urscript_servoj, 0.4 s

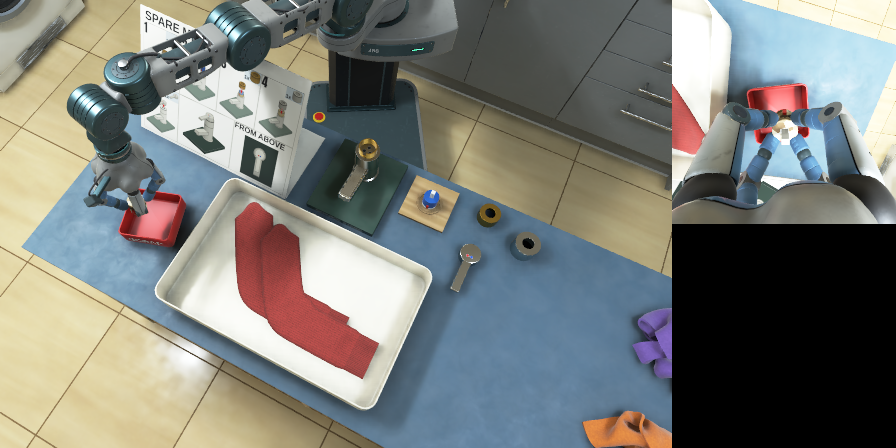R joints 37 13 71 17 -8 82 110, 582 -543 125, 12 -12 -99, -88 -46 -6, 28, tips 0 -23 156, 25 0 157, 0 23 157, -22 0 157. Torso joints 577. Base. Camera 1047 -143 1057, -39 1 -92, 4 100 0
servoj([0.6493, 0.2241, 1.2420, 0.3015, -0.1328, 1.4260, 1.9244])
rq_move(211)
set_thumb([0.000, -0.023, 0.156])
set_index([0.025, 0.000, 0.157])
set_middle([0.000, 0.023, 0.157])
set_ring([-0.022, 0.000, 0.157])
set_torso([0.577])
set_base([0.000, 0.000, 0.0000])

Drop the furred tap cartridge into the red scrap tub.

servoj([0.5780, 0.3078, 1.2779, 0.3084, -0.0834, 1.3745, 1.8527])
rq_move(234)
set_thumb([0.000, -0.006, 0.147])
set_index([-0.003, 0.000, 0.141])
set_middle([0.001, -0.005, 0.141])
set_ring([0.007, 0.000, 0.141])
set_torso([0.578])
set_base([0.000, 0.000, 0.0002])
